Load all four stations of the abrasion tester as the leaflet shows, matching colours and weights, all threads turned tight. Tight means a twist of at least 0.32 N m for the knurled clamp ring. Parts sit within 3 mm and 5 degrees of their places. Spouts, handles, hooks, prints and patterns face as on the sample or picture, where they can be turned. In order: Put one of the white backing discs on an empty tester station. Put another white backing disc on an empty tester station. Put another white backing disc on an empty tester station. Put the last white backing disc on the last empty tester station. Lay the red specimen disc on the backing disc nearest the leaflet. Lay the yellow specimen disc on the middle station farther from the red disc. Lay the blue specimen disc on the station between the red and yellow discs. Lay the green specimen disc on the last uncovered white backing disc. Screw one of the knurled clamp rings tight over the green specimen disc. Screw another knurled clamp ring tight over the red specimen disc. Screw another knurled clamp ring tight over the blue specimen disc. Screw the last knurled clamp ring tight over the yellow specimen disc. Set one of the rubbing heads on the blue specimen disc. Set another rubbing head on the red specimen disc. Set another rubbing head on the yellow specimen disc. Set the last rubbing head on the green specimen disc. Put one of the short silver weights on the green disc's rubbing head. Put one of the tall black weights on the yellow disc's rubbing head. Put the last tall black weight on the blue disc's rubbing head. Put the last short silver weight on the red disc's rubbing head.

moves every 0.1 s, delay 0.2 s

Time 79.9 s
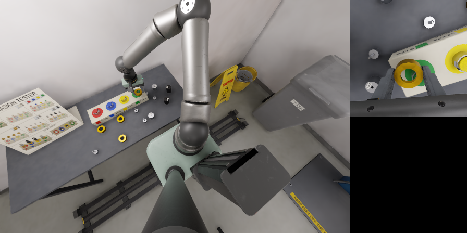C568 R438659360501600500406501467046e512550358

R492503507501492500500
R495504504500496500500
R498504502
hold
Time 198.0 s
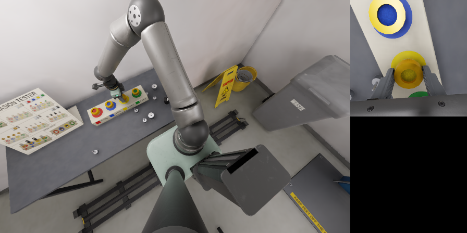C568 R411666353499600500488500599047e477545344

R501500500500554500500e490493485
R501499499500554500500
R501499499500554500500
R501499499500554500500
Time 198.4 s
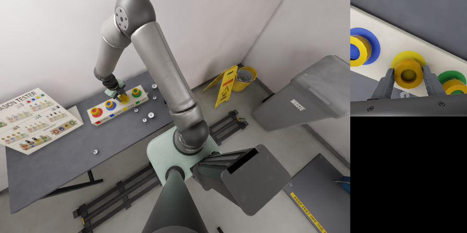C568 R412666353500600500565500576047e472541337

R501499499500554500500
R500499499499554500500
R500499499499554500500
R500499499500554500500e490497486
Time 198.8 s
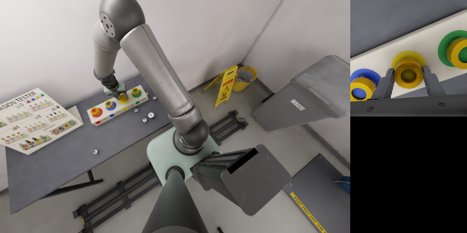C568 R412666353500600500600500503047e466539329

R500499499500553500500
R500499499500553500500
R500499499500554500500
R500499499500554500500
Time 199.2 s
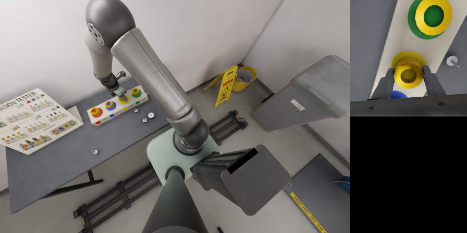C568 R412666353500600500570500429047e461538322

R500499499500554500500
R500499499500552500500
R500499499500543500500
R500499500500532500513
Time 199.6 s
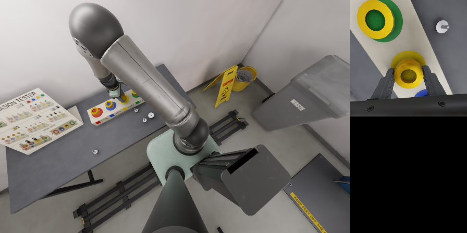C568 R412666353500600500496500400047e456538314

R500499500500518500500
hold
hold
hold
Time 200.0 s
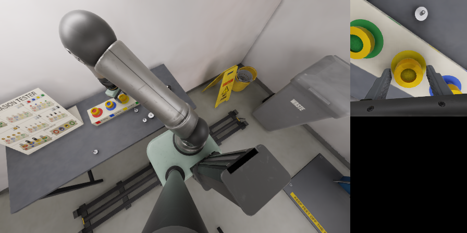C568 R412666353500600500465500406060e454538311

hold
R500500500500488500500e505500507
R500500500500475500500
R500500500500463500500
R500500499500453499500
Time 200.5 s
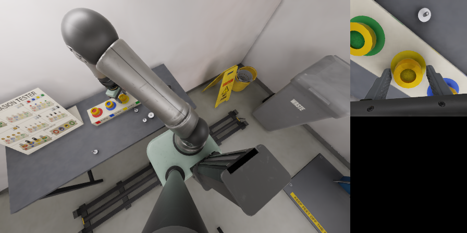C568 R412665353500600500483500401060e456538314

R500500500500450499500
R500500501500450500500
R500500500500449500500
R500499500500449500500e513500519
